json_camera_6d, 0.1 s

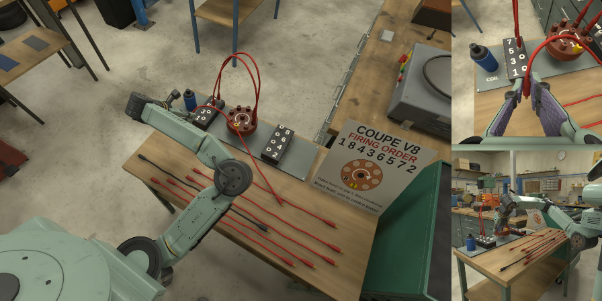R -151 -138 890, 46 -1 89, 72 59 -36, 14. Base. Camera 851, -1 -51 -86
{"arm": {"position": [-0.151, -0.138, 0.890], "rotation": [0.519, -0.807, -0.280, 0.721, 0.590, -0.363], "gripper": 0.014}, "base": [0.000, 0.000, 0.000]}

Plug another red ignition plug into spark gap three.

{"arm": {"position": [-0.142, -0.148, 0.897], "rotation": [0.364, -0.800, -0.476, 0.772, 0.546, -0.327], "gripper": 0.000}, "base": [0.000, 0.000, 0.000]}
